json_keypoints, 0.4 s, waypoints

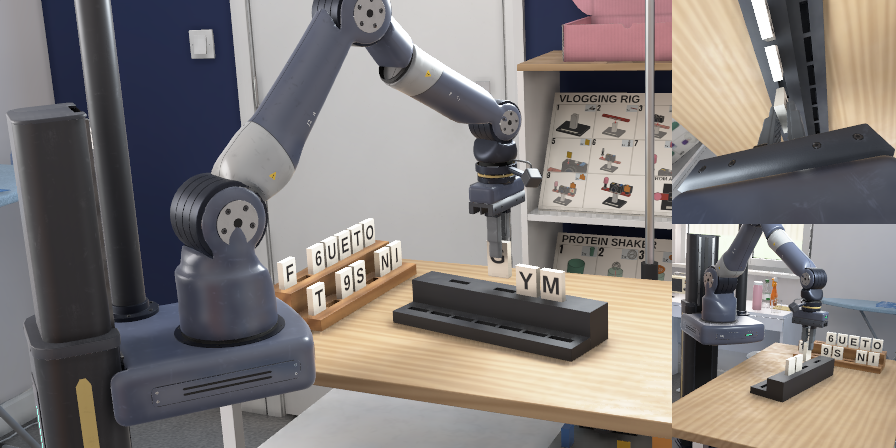R 571 111 939, 0 0 -100, -85 -52 0, 11. Base. Camera -296 -1511 1472, 32 91 -25, 93 -35 -7
{"arm": {"points": [570.7, 110.8, 1058.5, 584.0, 119.2, 938.5, 557.3, 102.8, 938.5]}, "base": [0.0, 0.0, 0.000]}

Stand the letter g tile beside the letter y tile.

{"arm": {"points": [575.1, 101.0, 1049.2, 583.7, 106.2, 929.2, 566.1, 96.7, 929.2]}, "base": [0.0, 0.2, 0.000]}
